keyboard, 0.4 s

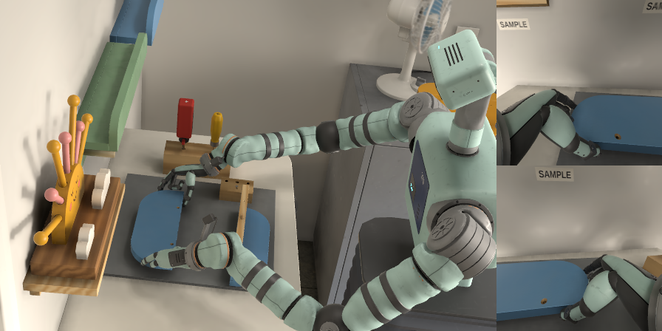R -78 1129 1438, -33 71 -62, -89 0 46, 44, tips 9 4 105, 9 84 104, 5 37 54. L -86 1131 1204, -28 71 64, 91 0 40, 45, tips 11 -1 104, 11 -81 105, 5 -36 63. Base. Camera 1174, 6 57 82, 99 -11 0

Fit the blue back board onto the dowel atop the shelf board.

R> d6 r12 s1 x14 L> d5 r12 s1 x15 thumb 1 1 0 index 2 2 0
